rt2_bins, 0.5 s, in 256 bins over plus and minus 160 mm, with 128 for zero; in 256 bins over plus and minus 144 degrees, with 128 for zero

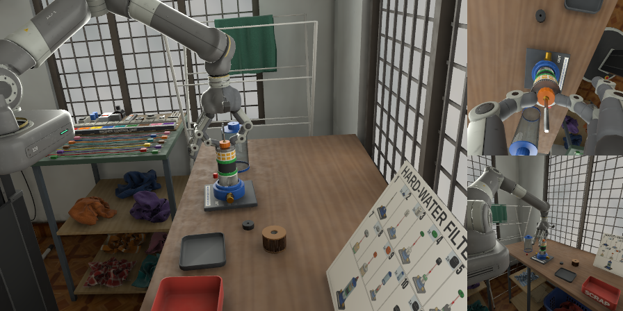R 574 239 1016, 0 0 -100, -94 -33 0, 28, tips 0 -25 158, 30 96 176, 0 26 161, -30 99 175. Base. Camera 844 -839 1437, -21 90 -38, 98 19 -8

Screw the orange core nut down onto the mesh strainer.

0 128 128 128 128 128 178 200 128 127 128 128 128 128 128 130 128 128 128 128 128 128 128
